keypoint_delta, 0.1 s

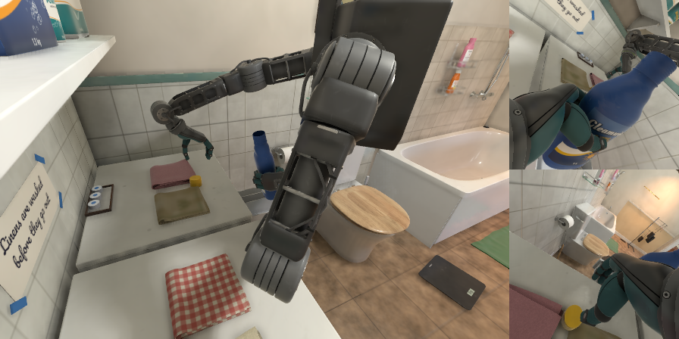R -221 453 848, -1 100 1, 93 0 36, 65, tips 15 7 124, 21 87 126, 4 87 125, -13 87 122. L 57 454 743, -18 25 95, 95 -22 24, 53, tips 15 -12 124, 20 -81 125, 3 -80 125, -13 -82 121. Base. Camera 1439, 1 52 86, 100 -3 0

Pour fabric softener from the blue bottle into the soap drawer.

R490513493505500500494500502t500500501i500500500m500500500r500500500 L541519516492494498524501506t505466492i500519497m501511498r500505499 B500500500
